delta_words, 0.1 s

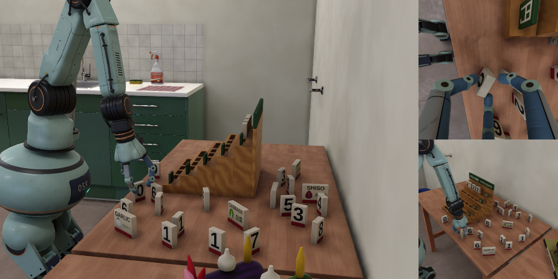R -215 460 1281, 22 97 5, 72 -12 -68, 41, tips 0 -28 147, 25 15 147, -24 14 147. Base. Camera 1333, 0 24 97, 100 0 0

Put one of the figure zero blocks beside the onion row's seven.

R down 4 tipaway 0 open 1t500500500i500500500m500500500 B500500500
